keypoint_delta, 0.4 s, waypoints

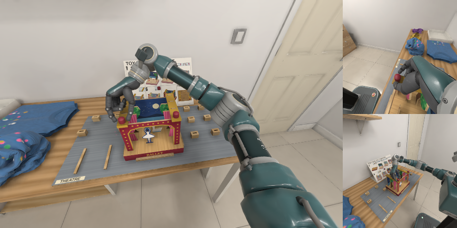R -166 274 310, 6 82 -57, -99 -3 -15, 15, tips 16 26 124, 15 69 125, 7 43 73, -10 40 65, -22 40 58. Base. Head -17 40. Camera 497, 0 64 77, 100 0 0

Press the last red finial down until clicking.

R505485467494530563486530561t500500500i499499500m499501501r500500501l500500500 B500499500 E500500
